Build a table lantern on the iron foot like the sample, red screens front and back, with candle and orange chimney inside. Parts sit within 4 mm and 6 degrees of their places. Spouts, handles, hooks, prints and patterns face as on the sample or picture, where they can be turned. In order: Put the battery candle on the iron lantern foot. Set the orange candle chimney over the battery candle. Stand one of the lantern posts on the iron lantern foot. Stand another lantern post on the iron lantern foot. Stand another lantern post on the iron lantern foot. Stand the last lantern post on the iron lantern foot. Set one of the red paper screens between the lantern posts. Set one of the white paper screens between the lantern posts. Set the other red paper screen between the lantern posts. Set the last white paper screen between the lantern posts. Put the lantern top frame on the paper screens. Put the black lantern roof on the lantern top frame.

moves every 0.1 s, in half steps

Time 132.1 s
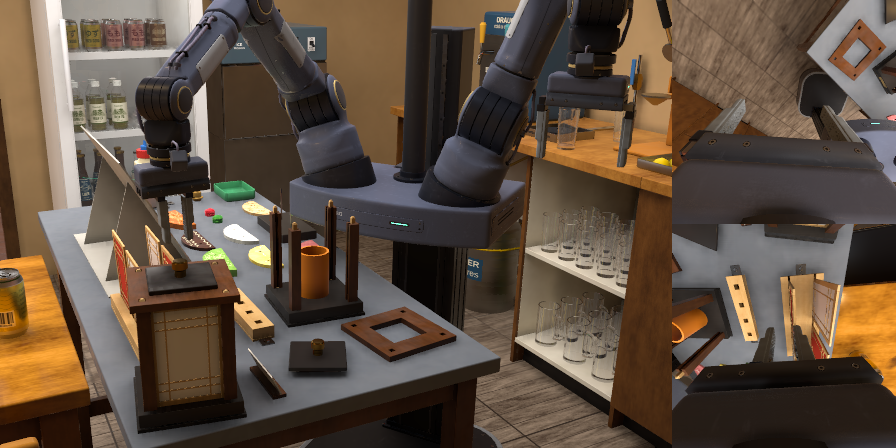C518 R434600544504600502410504457026e458505609 L595562531500600500413500549110e606481605

R473508480500498500500
R491502494
hold
hold
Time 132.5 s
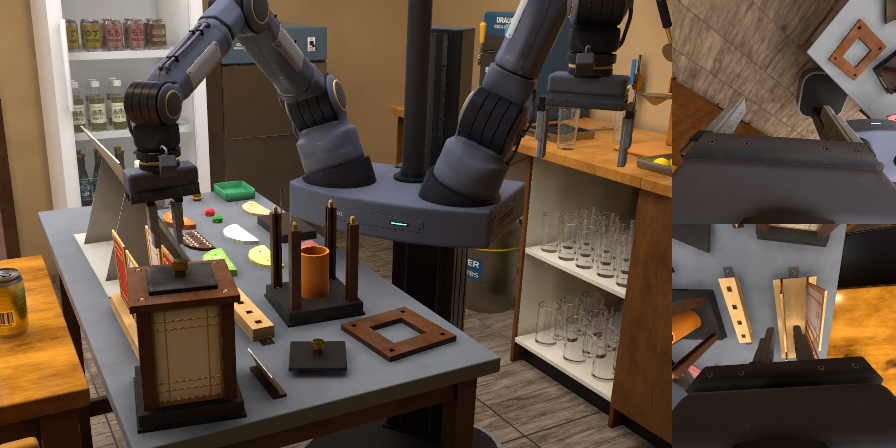C518 R431601542504600502410504456026e457509607 L595562531500600500413500549110e606481605

R502518503498502501500
R502538503e503514486
R502544503499502498500
R501536502
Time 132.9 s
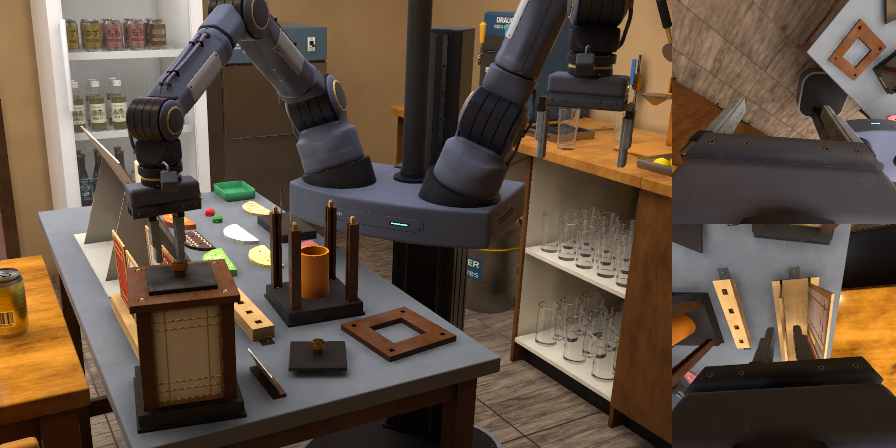C518 R432608542504600501410504457026e457511605 L595562531500600500413500549110e606481605

R502522503
hold
hold
R498496501500500500474
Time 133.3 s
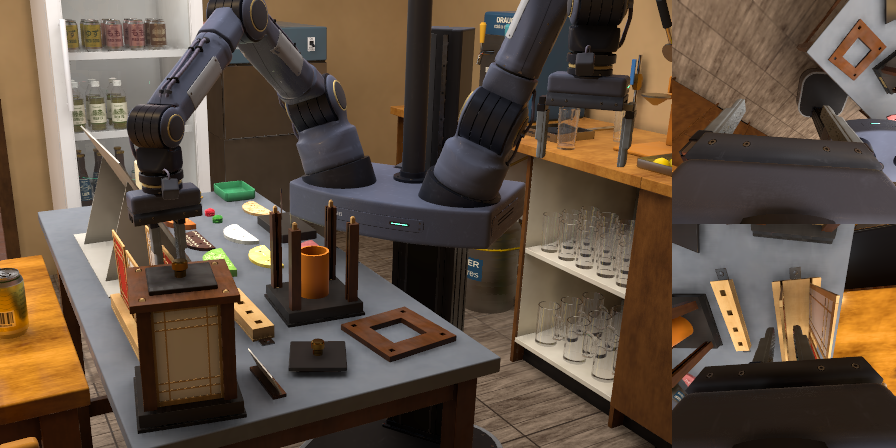C518 R432610542504600501410504457026e456512604 L595562531500600500413500549110e606481605

R498498501
hold
hold
hold
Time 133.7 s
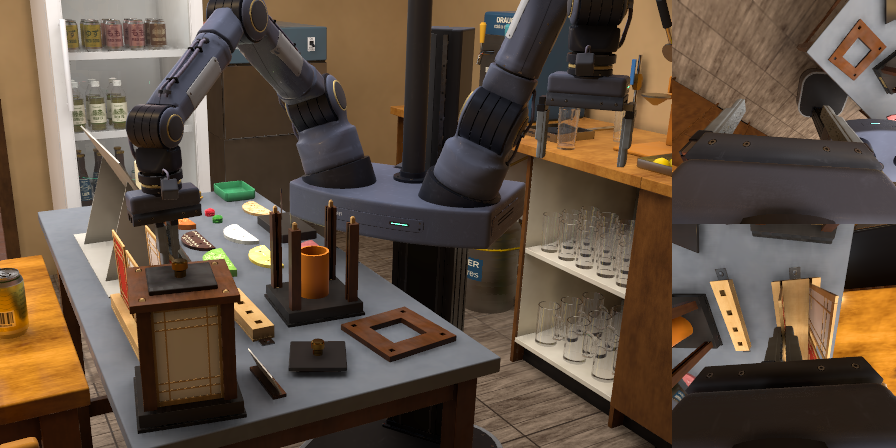C518 R432610542504600502410504457003e456512604 L595562531500600500413500549110e606481605

hold
hold
hold
R499474503
R500448504
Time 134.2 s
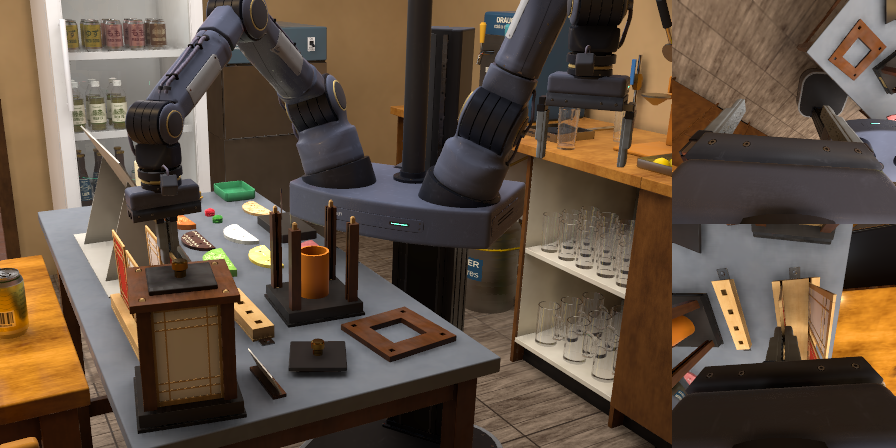C518 R432607542504600501410504457002e456512605 L595562531500600500413500549110e606481605

R515428512
R533424522501502502500
R556422531
R568424539500502500500
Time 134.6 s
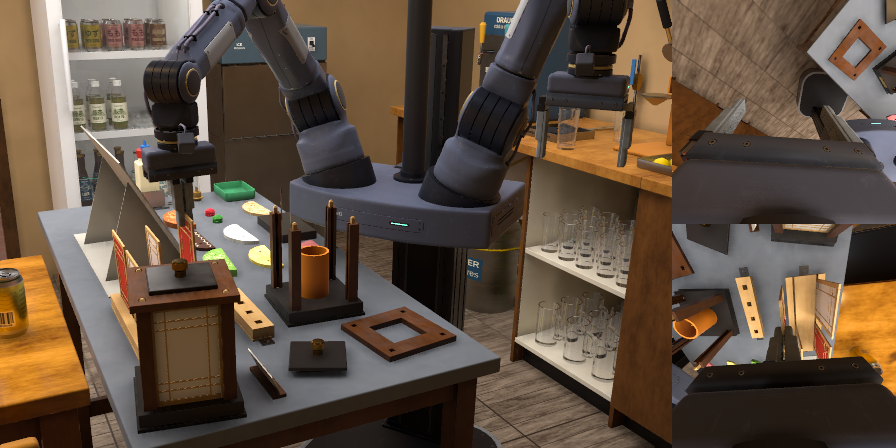C518 R440591547503600501409504458002e461501612 L595562531500600500413500549110e606481605

R574424545498502501500
R573428546501504502500
R574428545
R576424544500502500500
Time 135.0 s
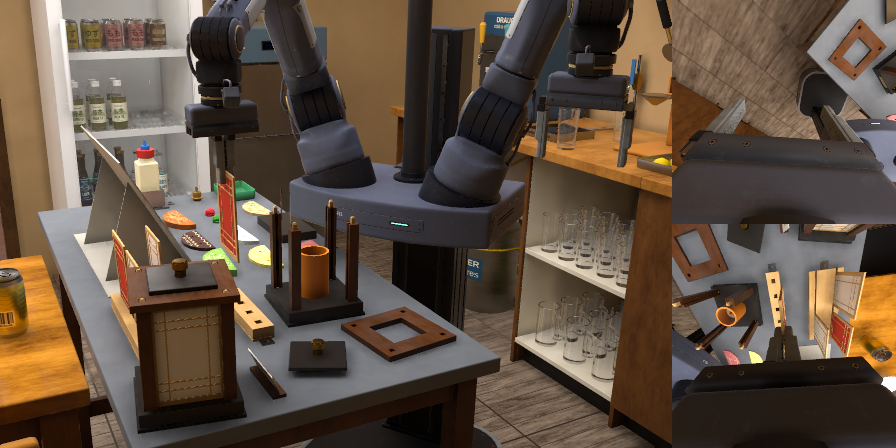C518 R457575556502600501408503460002e469489625 L595562531500600500413500549110e606481605

R573426543500502500500
R574428545500504500500
R578436547
R582450549498502501500
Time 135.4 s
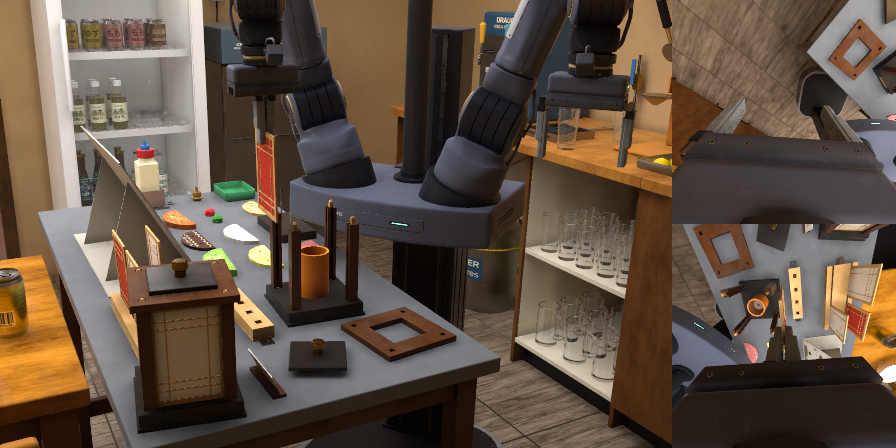C518 R473561565502600501408502462002e474482638 L595562531500600500413500549110e606481605

R589472552499502503500e525482550
R595490555501504502500
R596498557500504500500
R594502556500504500500
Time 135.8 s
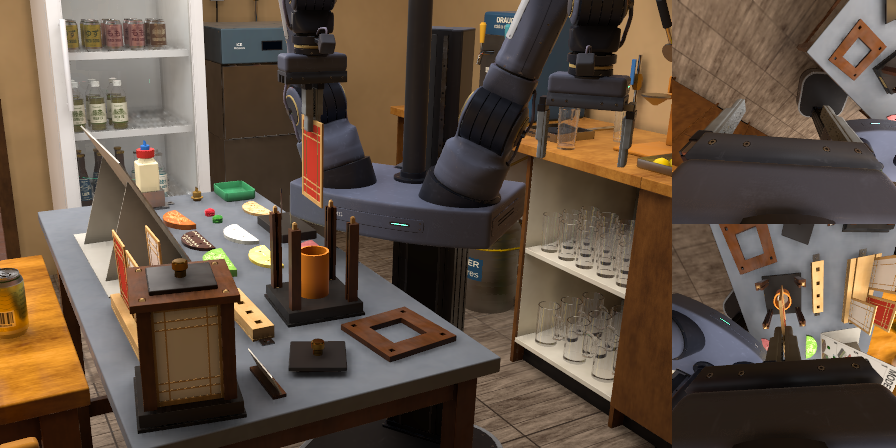C518 R493559576500600500407500464002e478478649 L595562531500600500413500549110e606481605

R578512547
R559520536500502500500
R532516520
hold
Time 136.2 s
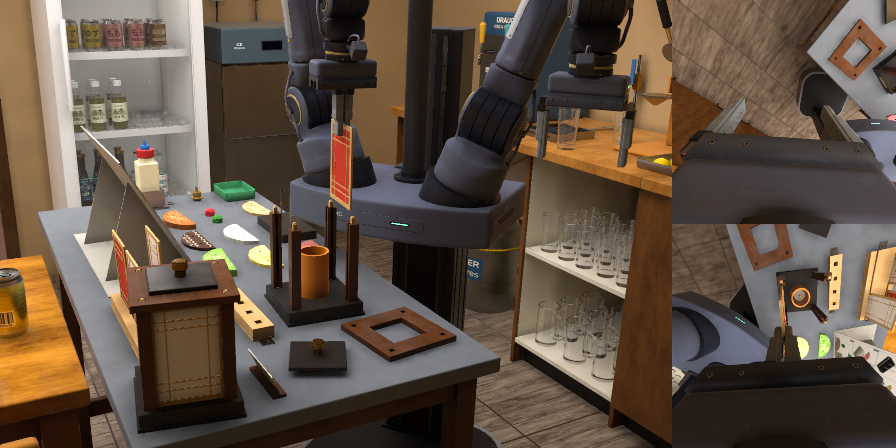C518 R504562582500600500406500465002e481478652 L595562531500600500413500549110e606481605

hold
hold
hold
R501506502
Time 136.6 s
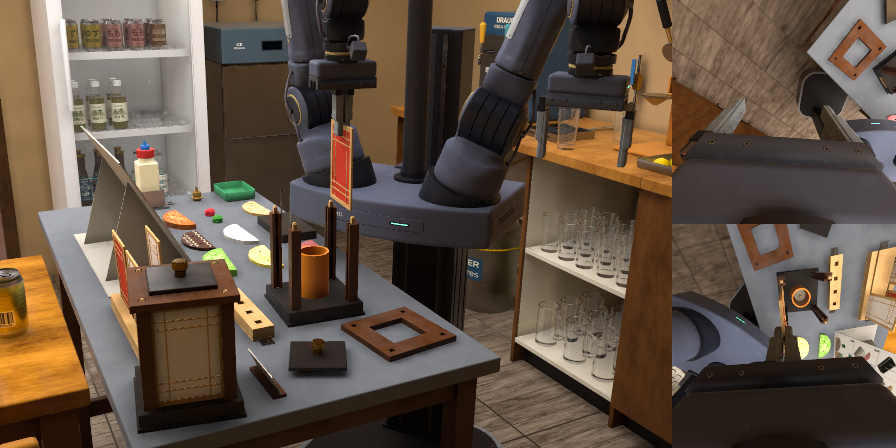C518 R504562581500600500406500465002e481478652 L595562531500600500413500549110e606481605

R501514502
R501520502
R501520502
R500520504
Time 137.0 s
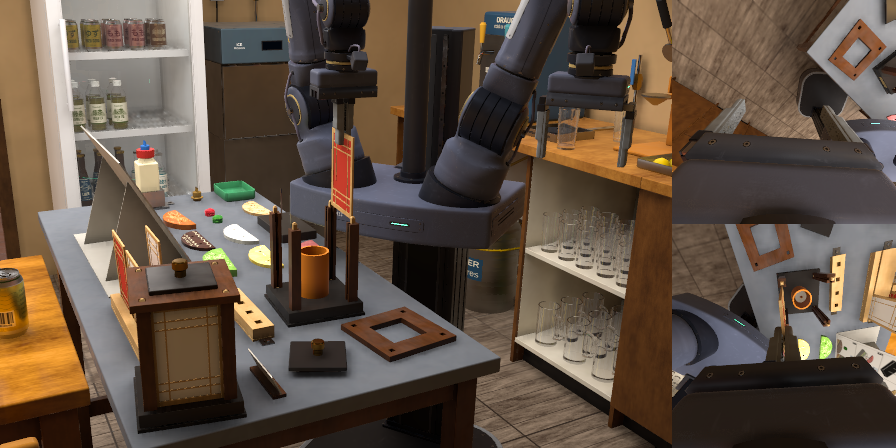C518 R504566581500600500406500465002e481478650 L595562531500600500413500549110e606481605

R500524504
R499540503
R499560503
R499572503
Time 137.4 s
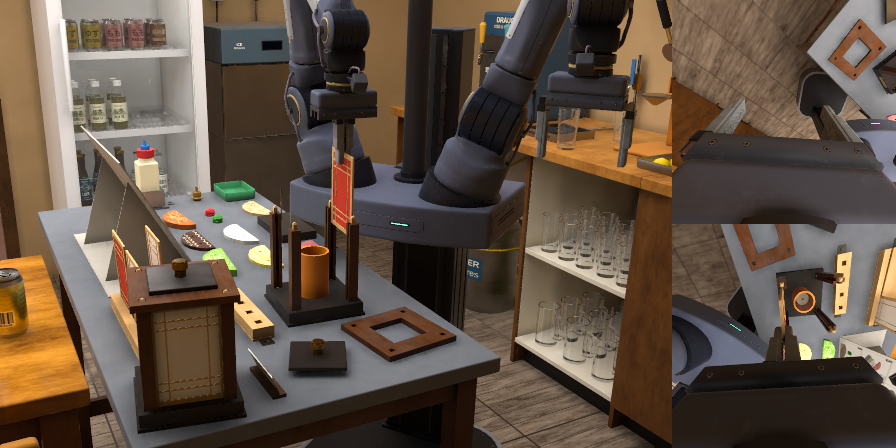C518 R504577581500600501406500465002e483478646 L595562531500600500413500549110e606481605

R499578503499498498500
R499580506
R499580506e523512451
R500576504
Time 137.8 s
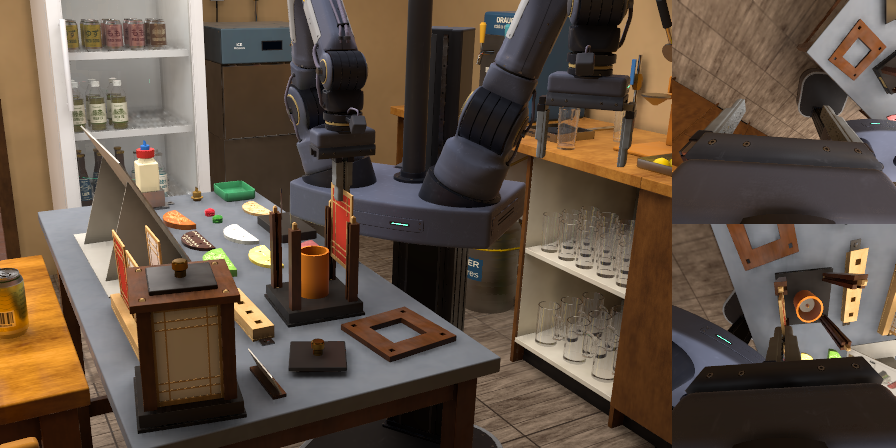C518 R504595582500600500406500465002e486481636 L595562531500600500413500549110e606481605

R499568503
R499552503
R499534503
R500518504
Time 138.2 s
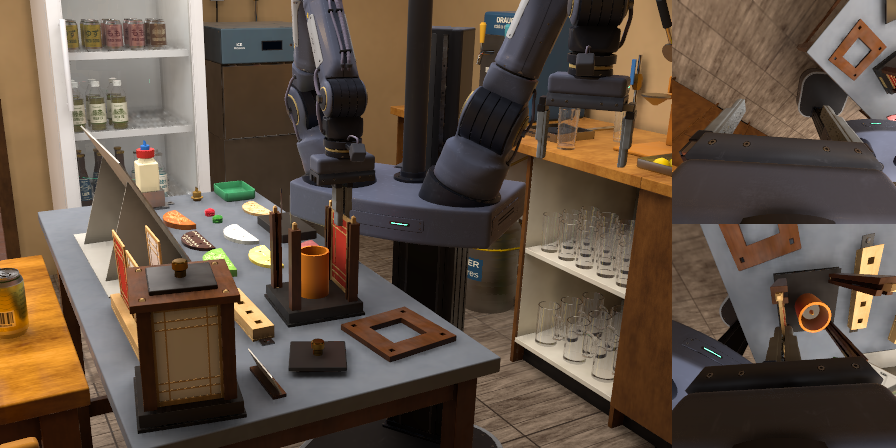C518 R504605582500600500406500465002e490484628 L595562531500600500413500549110e606481605

hold
hold
hold
R499500503500498500522
hold
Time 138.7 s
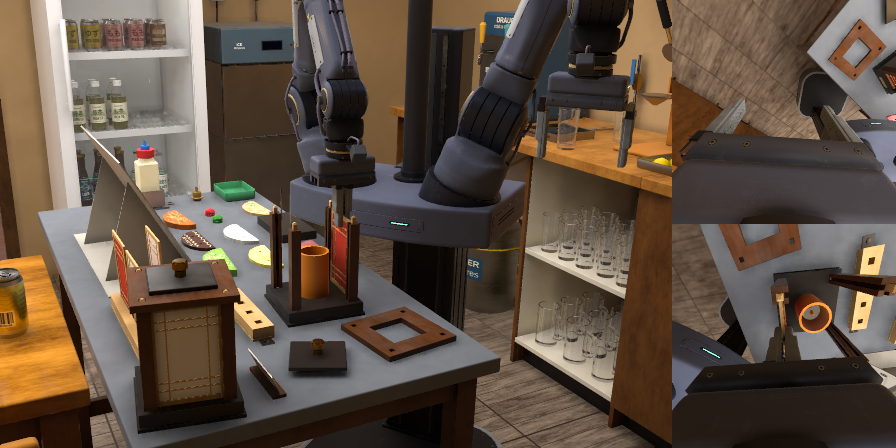C518 R504605582500600500407500464002e490484627 L595562531500600500413500549110e606481605

hold
hold
hold
hold
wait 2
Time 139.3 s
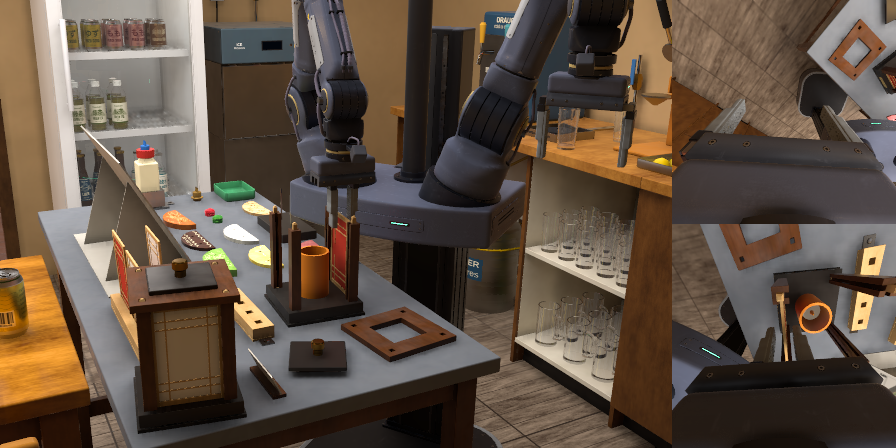C518 R504605582500600500407500464024e490484627 L595562531500600500413500549110e606481605

R499470503
R494444502
R465438497502500499500
R431452492506498501500
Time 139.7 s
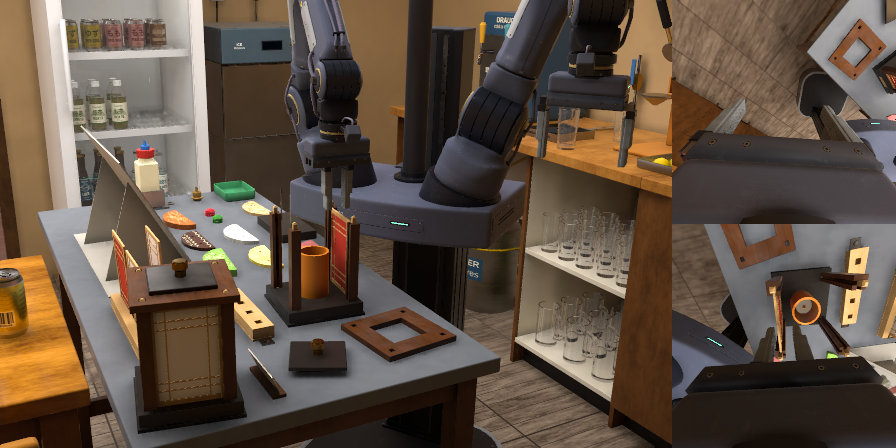C518 R500595581500600501407501464024e486482634 L595562531500600500413500549110e606481605

R406468487508498502500
R394480488508498502500
R389490486507498503500
R389496486507496503500
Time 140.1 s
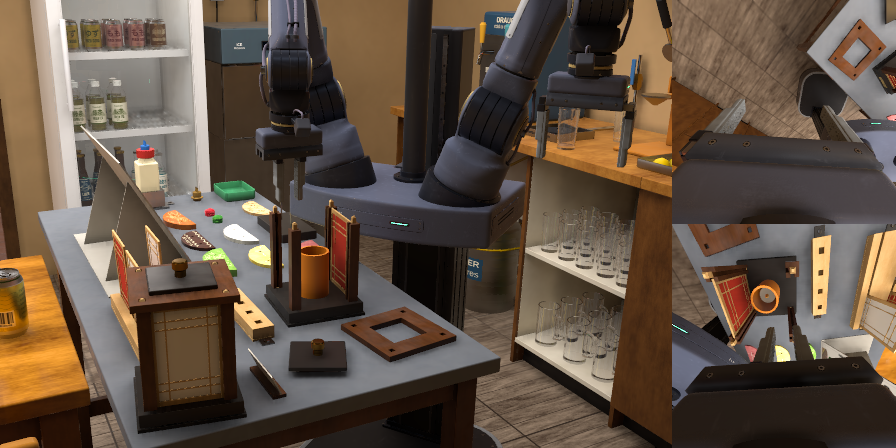C518 R477592578499600507408502462024e477482635 L595562531500600500413500549110e606481605

R391502487508496502500
R391508487508496502500
R389514486507496503500
R389516486507496503500
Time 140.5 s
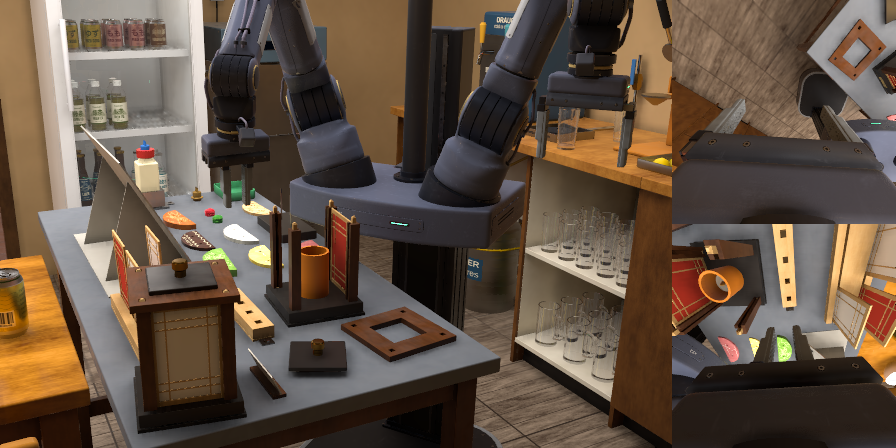C518 R454594575498599512409503459024e468487629 L595562531500600500413500549110e606481605

R390516485507498503500
R390518485508498502500
R393518486508496502500e467542457
R393518486507496503500
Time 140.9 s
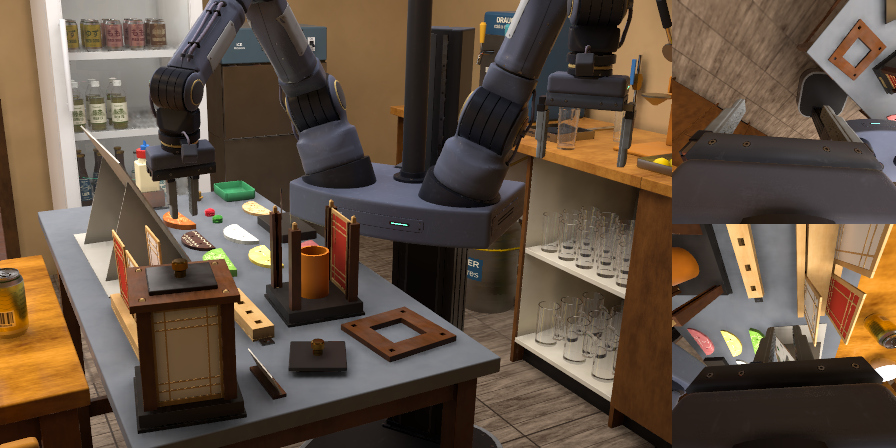C518 R430598571497598518410505457024e460495621 L595562531500600500413500549110e606481605

R411518488505498504500
R429520494504498502500
R465512497
R487504499
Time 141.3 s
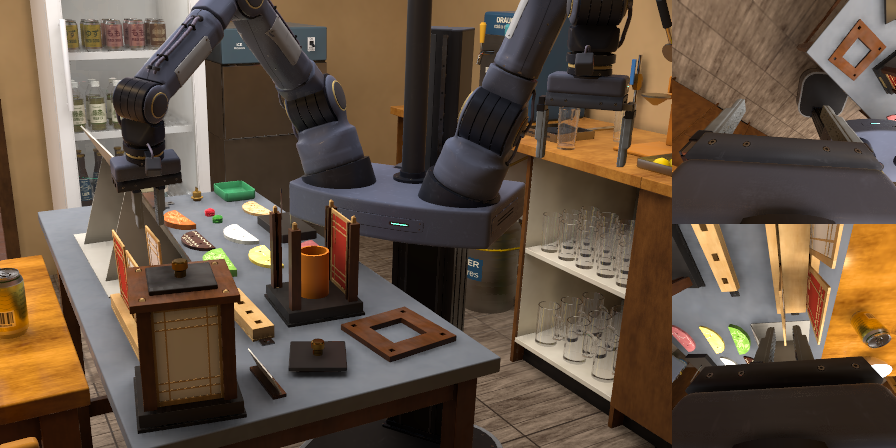C518 R418601570496598521410505456024e454502615 L594562531500600500413500549110e606481605

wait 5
R501500502
hold
hold
hold
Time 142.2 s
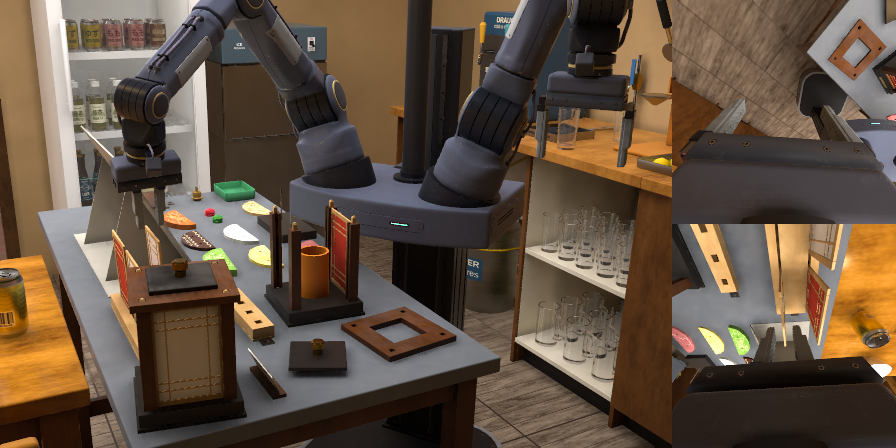C518 R418601569495598521410505456024e454502615 L595562531500600500413500549110e606481605

R504516500
R506534498500502500500
R506542501
R500536504
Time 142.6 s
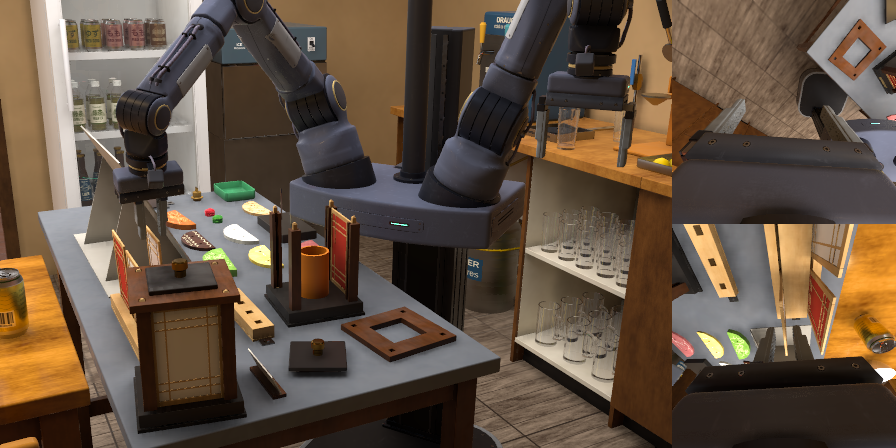C518 R419607569495598521410505457024e454505613 L595562531500600500413500549110e606481605

R499522506
hold
hold
R501496502500500500476
hold
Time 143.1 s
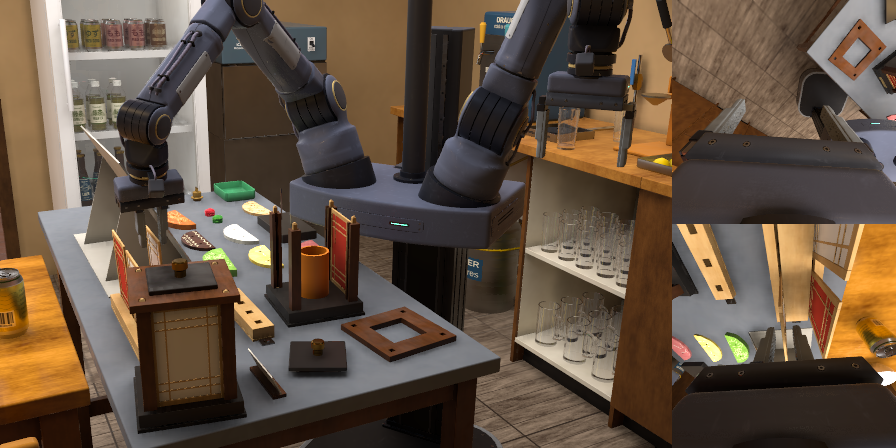C518 R419610570495598521410505457024e453506612 L595562531500600500413500549110e606481605

hold
hold
hold
hold
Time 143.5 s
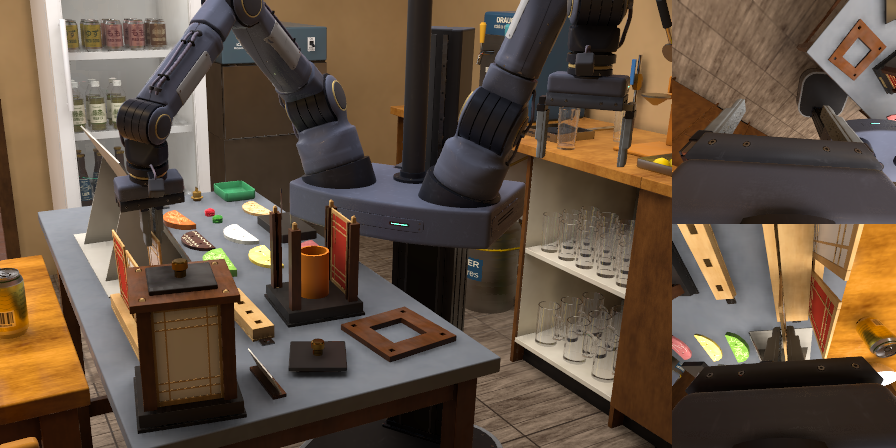C518 R419610569495598521410505457003e453506612 L595562531500600500413500549110e606481605

hold
hold
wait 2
R499474503
R501448502500498500500
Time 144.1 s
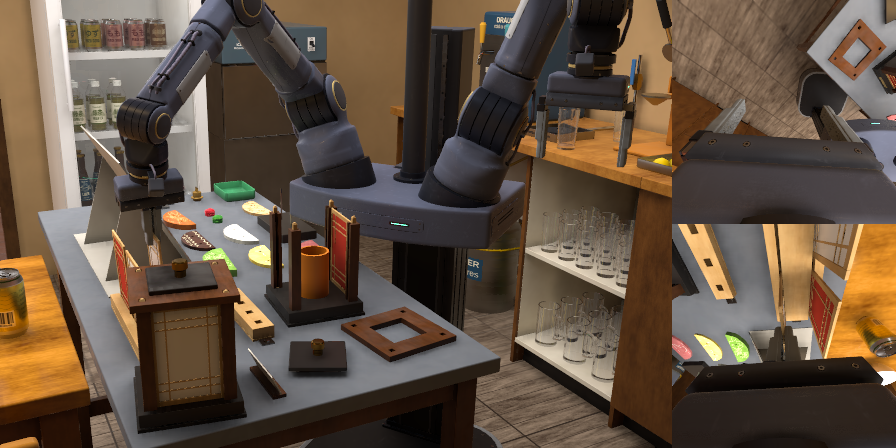C518 R419609570495598521410505457002e453505613 L595562531500600500413500549110e606481605

R513430506497490499500
R531428511497480499500
R547430517498470497500
R558434520498464497500
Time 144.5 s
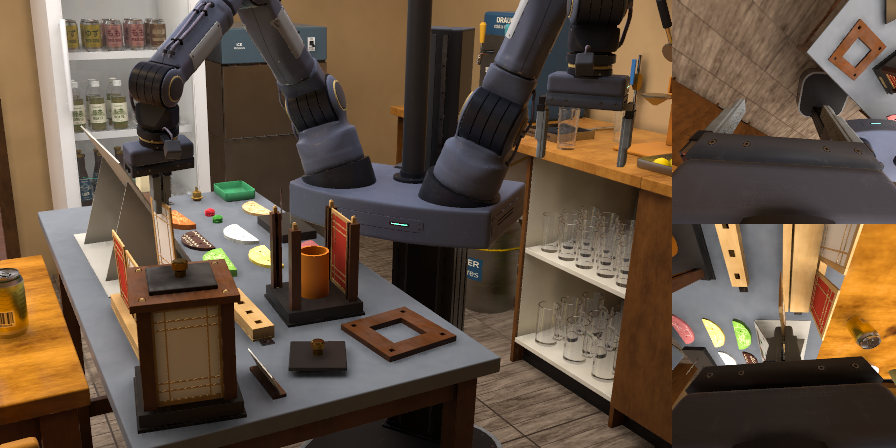C518 R425593571494598518417505445002e457496622 L595562531500600500413500549110e606481605

R559438521496462498500
R561436520496462498500
R562434522496460498500
R564434521496460498500
